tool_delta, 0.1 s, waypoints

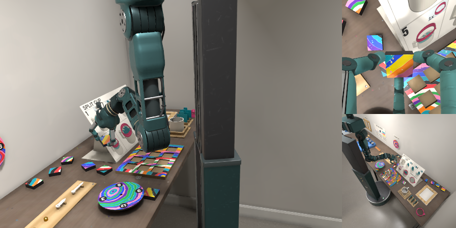R -307 467 1073, -25 91 32, 97 21 15, 50, tips 0 -34 152, 30 17 152, -27 16 151. Base. Camera 602, -2 33 94, 100 6 0

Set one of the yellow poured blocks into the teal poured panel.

R539580516482495555486t500512496i483491494m514493495
